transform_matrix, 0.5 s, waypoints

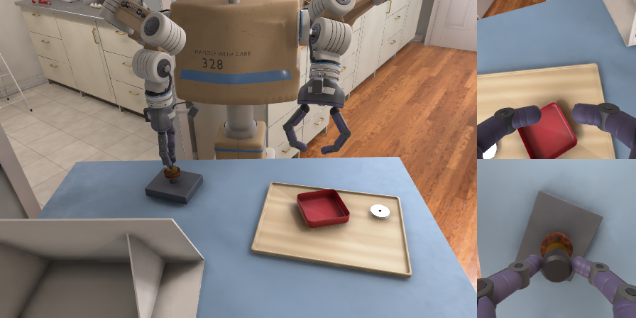R 473 -110 106, 0 0 -100, 99 11 0, 28, tips 0 -22 146, 0 22 147. L 573 235 195, 55 -10 -83, -18 -98 0, 27, tips 0 22 130, 0 -21 131. Base. Camera 1201 187 609, -81 -14 -56, -13 99 -5
right matrix: -0.110 0.994 0.002 0.473 0.994 0.110 0.002 -0.110 0.002 0.002 -1.000 0.106; gripper: 0.028; thumb: 0.000 -0.022 0.146; index: 0.000 0.022 0.147
left matrix: 0.815 -0.176 0.552 0.573 -0.147 -0.984 -0.097 0.235 0.561 -0.002 -0.828 0.195; gripper: 0.027; thumb: 0.000 0.022 0.130; index: 0.000 -0.021 0.131
base: 0.000 0.000 0.000

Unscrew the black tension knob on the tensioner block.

right matrix: -0.729 0.684 -0.002 0.473 0.684 0.729 -0.002 -0.110 0.000 -0.003 -1.000 0.107; gripper: 0.009; thumb: 0.000 -0.006 0.140; index: 0.000 -0.002 0.136
left matrix: 0.815 -0.176 0.552 0.573 -0.147 -0.984 -0.097 0.236 0.561 -0.002 -0.828 0.195; gripper: 0.026; index: 0.000 -0.022 0.131
